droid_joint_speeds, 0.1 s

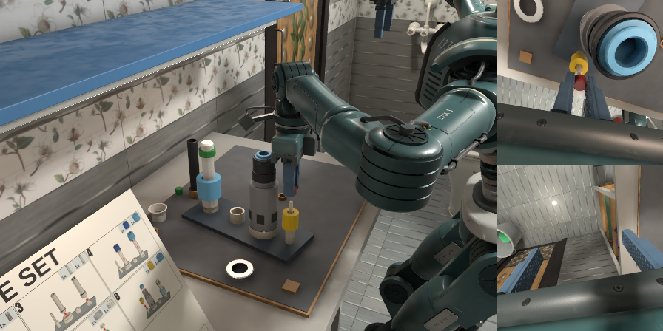R joints 138 70 -100 120 -57 111 -125, 309 -298 1191, 0 0 -100, 0 100 0, 110. L joints 88 80 -83 129 -87 94 55, 332 318 1001, -1 -1 -100, 11 -99 0, 17. Torso joints 414. Base. Camera 67 1016 1427, 40 -79 -46, -89 -45 -1

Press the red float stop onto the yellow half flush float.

[0.00, 0.00, 0.00, 0.00, 0.00, 0.00, 0.00, 0.00, -0.02, 0.00, -0.01, 0.00, -0.02, -0.02, 0.00, 1.00, 0.000, 0.000, 0.000, 0.00]
